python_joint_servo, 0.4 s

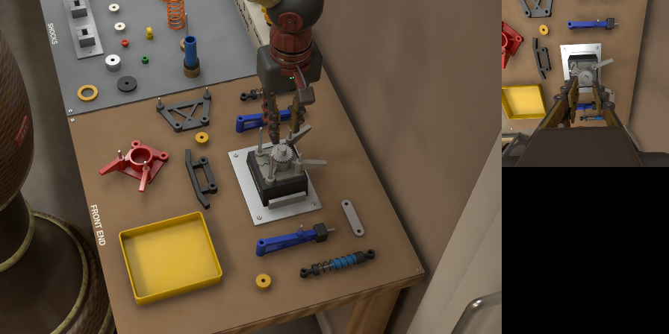R joints 1 29 28 75 1 48 -117, 691 -3 164, 0 1 -100, 90 44 1, 27. Torso joints 340. Camera 738 -822 1191, -7 57 -82, 99 15 2
arm.servo_j([0.010, 0.503, 0.490, 1.309, 0.011, 0.831, -2.049])
arm.gripper.move(0.027)
torso.move(0.340)

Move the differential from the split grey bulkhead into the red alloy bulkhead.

arm.servo_j([0.005, 0.545, 0.511, 1.297, -0.007, 0.777, -2.031])
